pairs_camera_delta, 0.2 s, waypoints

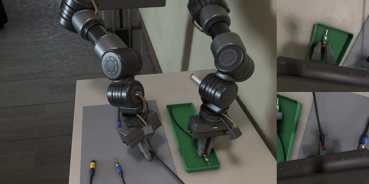R 35 179 753, 32 83 45, -75 51 -42, 12. L 194 174 760, -4 86 51, -98 7 -20, 11. Camera 634, 0 -77 -63

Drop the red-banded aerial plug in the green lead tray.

R: position x=-1 y=-1 z=+0 grip=-12 | L: position x=-1 y=-1 z=+0 grip=-11
